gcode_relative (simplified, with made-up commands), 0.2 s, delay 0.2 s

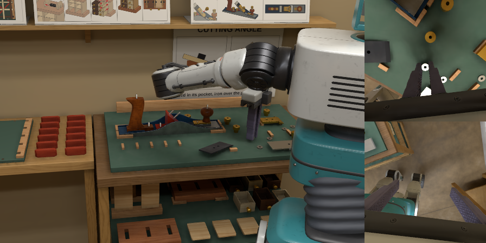R 269 -200 302, 0 0 -100, 0 -100 0, 128. L 345 264 38, 0 0 -100, 95 -31 0, 17. Base. Camera -977 162 682, 88 23 -42, 27 -96 4

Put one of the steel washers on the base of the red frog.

T2 G91 G1 X0.2 Y-0.1 Z1.5 A0.0 B0.0 C0.0 S0.0
